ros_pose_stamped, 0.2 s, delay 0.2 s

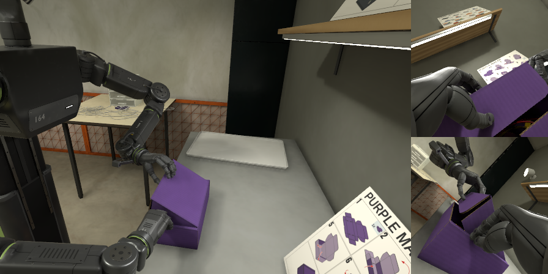R 487 -126 902, 7 65 -76, 8 76 65, 0, tips 10 40 102, 19 41 105, 3 47 106, -11 38 102, -23 40 92. L 452 17 955, 64 -40 -65, -67 12 -74, 40, tips 13 -14 104, 18 -66 105, 3 -66 105, -11 -66 102, -23 -68 92. Base. Camera 687 -594 1392, -15 90 -40, 98 18 3
right_pose: {position: {x: 0.4874, y: -0.1262, z: 0.9017}, orientation: {x: 0.051, y: 0.937, z: 0.346, w: 0.020}}
right_gripper: {position: 0.0000}
right_thumb: {thumb_x: 0.0099, thumb_y: 0.0398, thumb_z: 0.1024}
right_index: {index_x: 0.0193, index_y: 0.0414, index_z: 0.1053}
right_middle: {middle_x: 0.0028, middle_y: 0.0470, middle_z: 0.1058}
right_ring: {ring_x: -0.0106, ring_y: 0.0382, ring_z: 0.1024}
right_little: {little_x: -0.0230, little_y: 0.0397, little_z: 0.0920}
left_pose: {position: {x: 0.4519, y: 0.0170, z: 0.9555}, orientation: {x: -0.537, y: 0.732, z: -0.390, w: 0.154}}
left_gripper: {position: 0.0396}
left_thumb: {thumb_x: 0.0128, thumb_y: -0.0135, thumb_z: 0.1041}
left_index: {index_x: 0.0176, index_y: -0.0656, index_z: 0.1048}
left_middle: {middle_x: 0.0032, middle_y: -0.0659, middle_z: 0.1053}
left_ring: {ring_x: -0.0107, ring_y: -0.0660, ring_z: 0.1022}
left_little: {little_x: -0.0231, little_y: -0.0680, little_z: 0.0919}
base: {forward: 0.0000, left: 0.0000, turn_left: 0.000}

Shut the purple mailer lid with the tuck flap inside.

right_pose: {position: {x: 0.4871, y: -0.1241, z: 0.8957}, orientation: {x: 0.052, y: 0.938, z: 0.342, w: 0.019}}
right_gripper: {position: 0.0002}
right_thumb: {thumb_x: 0.0119, thumb_y: 0.0418, thumb_z: 0.1018}
right_index: {index_x: 0.0194, index_y: 0.0400, index_z: 0.1052}
right_middle: {middle_x: 0.0032, middle_y: 0.0447, middle_z: 0.1048}
right_little: {little_x: -0.0229, little_y: 0.0402, little_z: 0.0919}
left_pose: {position: {x: 0.4409, y: 0.0161, z: 0.9287}, orientation: {x: -0.521, y: 0.715, z: -0.420, w: 0.201}}
left_gripper: {position: 0.0453}
left_thumb: {thumb_x: 0.0116, thumb_y: -0.0100, thumb_z: 0.1042}
left_index: {index_x: 0.0176, index_y: -0.0680, index_z: 0.1049}
left_middle: {middle_x: 0.0032, middle_y: -0.0699, middle_z: 0.1053}
left_ring: {ring_x: -0.0107, ring_y: -0.0700, ring_z: 0.1022}
left_little: {little_x: -0.0231, little_y: -0.0720, little_z: 0.0919}
base: {forward: 0.0000, left: 0.0002, turn_left: 0.000}
